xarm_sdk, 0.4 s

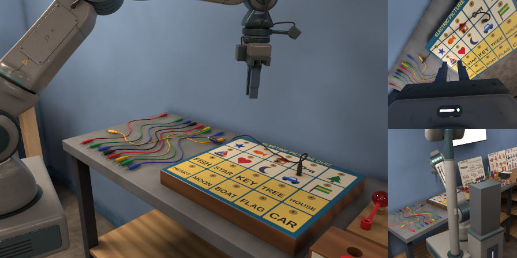R 635 -141 1027, -2 1 -100, -46 -89 0, 24. Base. Camera 96 -759 1222, 48 81 -34, 86 -51 0
arm.set_servo_cartesian([634.9, -141.0, 1026.9, -179.9, 1.4, -27.6])
arm.set_gripper_position(187)
base.move(0.0, 0.0, 0.0)

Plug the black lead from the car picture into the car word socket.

arm.set_servo_cartesian([643.0, -75.1, 1025.5, -179.8, 11.9, -40.7])
